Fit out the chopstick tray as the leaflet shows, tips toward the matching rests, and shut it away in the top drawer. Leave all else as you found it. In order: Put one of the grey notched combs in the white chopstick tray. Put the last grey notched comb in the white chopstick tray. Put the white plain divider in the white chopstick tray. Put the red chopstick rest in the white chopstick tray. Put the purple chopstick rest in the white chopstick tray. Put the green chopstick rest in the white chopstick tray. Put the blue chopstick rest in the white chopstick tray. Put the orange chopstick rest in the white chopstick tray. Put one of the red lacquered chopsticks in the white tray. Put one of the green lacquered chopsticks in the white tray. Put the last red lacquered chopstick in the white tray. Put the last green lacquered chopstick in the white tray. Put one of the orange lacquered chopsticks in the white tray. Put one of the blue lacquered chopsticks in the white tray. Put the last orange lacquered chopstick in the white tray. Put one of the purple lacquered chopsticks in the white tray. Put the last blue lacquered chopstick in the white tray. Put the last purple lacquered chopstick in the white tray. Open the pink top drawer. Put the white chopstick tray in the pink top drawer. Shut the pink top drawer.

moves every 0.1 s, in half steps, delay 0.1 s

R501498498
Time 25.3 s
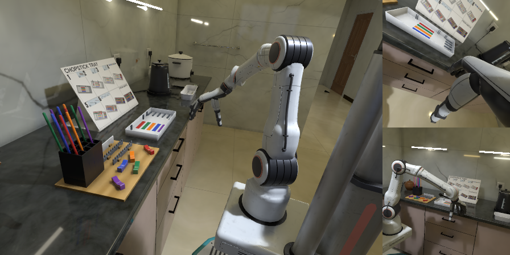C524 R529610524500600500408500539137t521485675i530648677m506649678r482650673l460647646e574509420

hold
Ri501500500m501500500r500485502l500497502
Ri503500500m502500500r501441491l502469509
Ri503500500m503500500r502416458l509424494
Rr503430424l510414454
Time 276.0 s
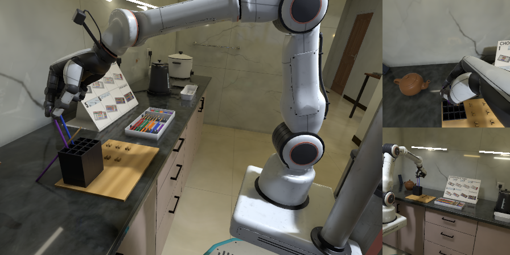C524 R413554386476582448415508553000t521551676i523576678m509561605r486557593l470555584e560483394

Rm500500496r500500496l500501497
Rm500501496r500501497l501500497
hold
Rt501507499i501493498m500500497r500501497l501501498
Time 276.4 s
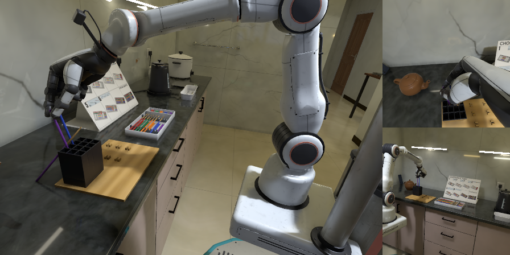C524 R413554386476582448415508553000t521552676i524576679m509562599r486558588l470556580e560483394

Rt501508498i501492497m500500496r500501496l500501497
Rt501508498m500500496l500501497
Rt501508498i501492497m500500496r500501496l500501497
R503492499m500500496r499501496l500501497
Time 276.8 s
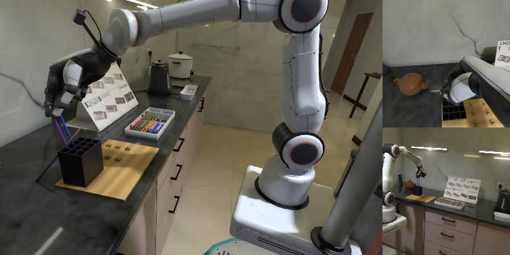C524 R413554386476582448415508553000t521553677i523575678m509562595r486559584l469558576e560483394

R501482498m500501496l500501497
R497470498m500501497r499501497
R495462497
R497468498
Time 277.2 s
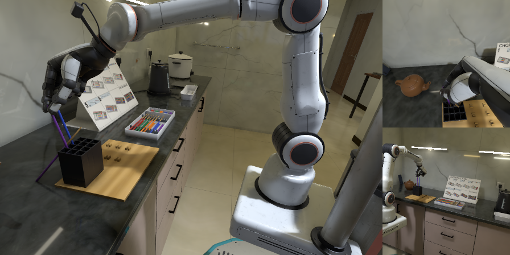C524 R412550385476582448415508553000t521553677i523575678m509563590r485560580l469559573e560483394

R501482498
hold
hold
hold
R497466498
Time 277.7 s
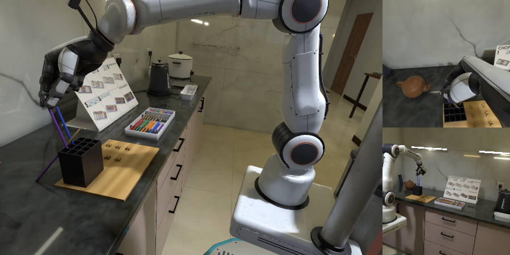C524 R411547385476582448415508553000t521553677i523575678m509563590r485560580l469559573e560483394

R492430495
R487402491
R489398488
R511410476
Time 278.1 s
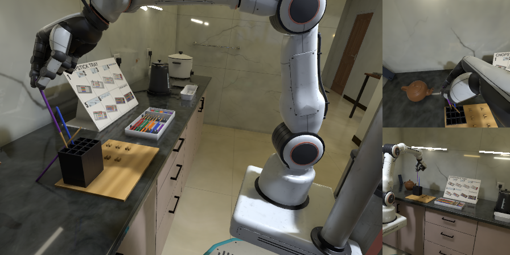C524 R409531383476582448415508553000t521553677i523575678m509563590r485560580l469559573e558483394

R538434467
R561472480503498499500
R570510505509494494500
R562540540517490489500
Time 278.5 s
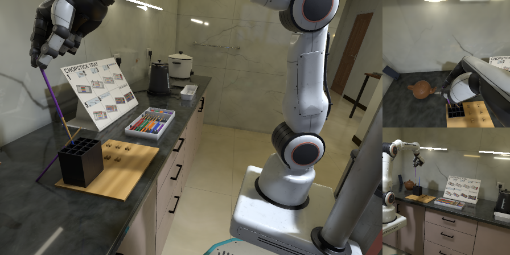C524 R418521378477583450415508552000t521553677i523575678m509563590r485560580l469559573e564482393

R551554569524488485500
R544562579529486481500
R543564581532484480500
R544564579536482478500
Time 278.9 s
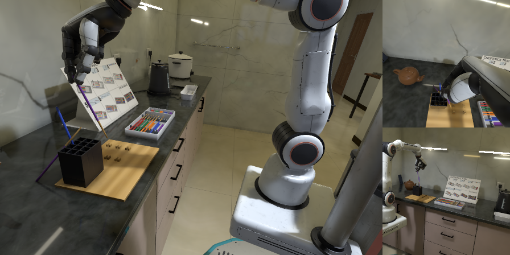C524 R429533393490593465412508546000t521553677i523575678m509563590r485560580l469559573e570481393

R543564576537482476500
R542562575539482477500
R542564575540480476500
R543566576542480475500
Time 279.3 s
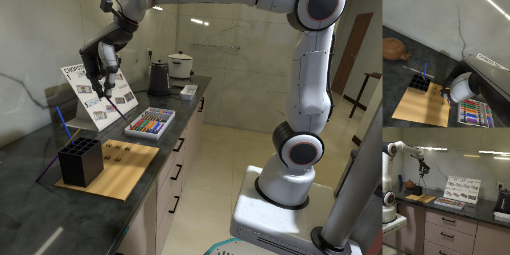C524 R439547411508599491408511536000t521553677i523575678m509563590r485560580l469559573e569481394

R543566576542480475500
R544566574542480475500
R544568574540482476500
R544570574540482476500
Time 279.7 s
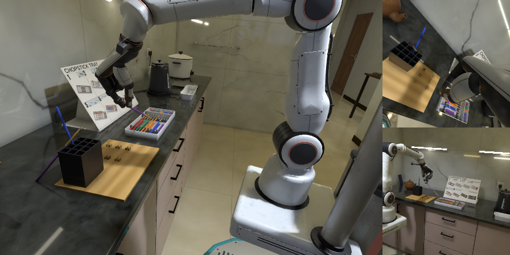C524 R447559427523595519406517528000t521553677i523575678m509563590r485560580l469559573e567481394

R546572576541480477500
R546570576538482479500
R546570576535484480500
R548570577534484481500
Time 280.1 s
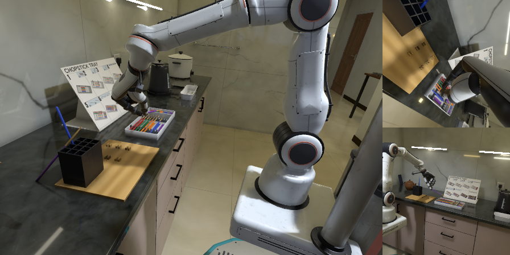C524 R459576447534579551406527522000t521553677i523575678m509563590r485560580l469559573e565481395

R547568574530484484500
R540558562523488486500
R531546547515492491500
R519526526509494494500t500509498m500501499r500501499l500501499
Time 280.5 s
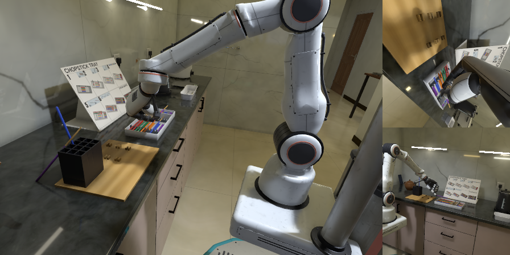C524 R467588462537564568408533519000t521553677i523575678m509563590r485560580l469559573e562482396

R511510509504496498500
hold
hold
R501518503491504503500
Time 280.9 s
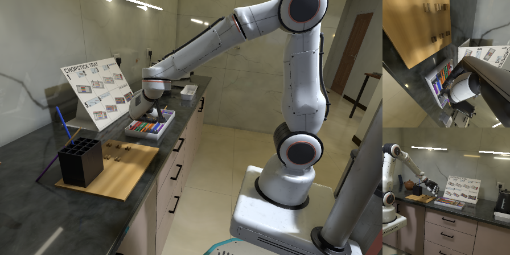C524 R469590465536561570408534518000t521553677i523576678m509564589r485561579l468560572e562482397

R498536506481510504500
R498538506482508502500
R501530503489504502500
R503524499
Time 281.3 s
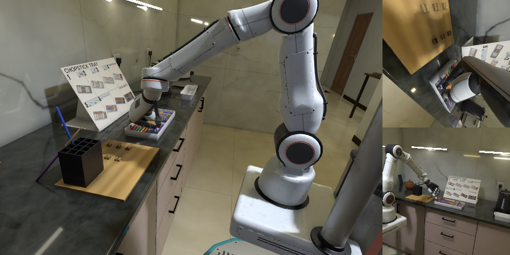C524 R468597465539569561408535519000t521553677i523576678m509564589r485561579l468560572e558483399

R503518499
R502510501
hold
hold
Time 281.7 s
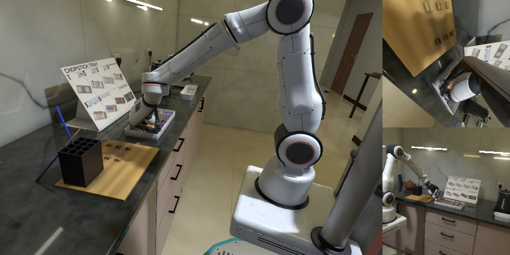C524 R468601465538570561408534519000t521553677i523576678m509564589r485561579l468560572e556484400

R503498499
Rt501507498i501494499
Rt500502499i500498499
Rt500499500i500500499
Rt500498500i500501499
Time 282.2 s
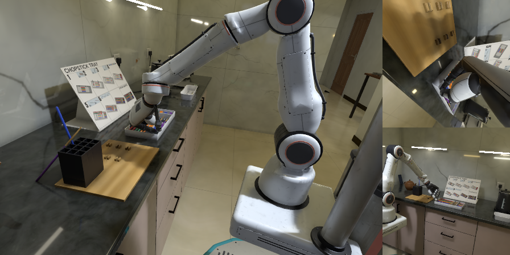C524 R468601465538570561408534519000t521552677i523576679m509564589r485561579l468560572e557484400

Rt500498500i500502500
Rt500498500i500503500
Rt500496500i499507500m500499502r500499502l500499502
Rt501498500i499506500m500501505l502496504
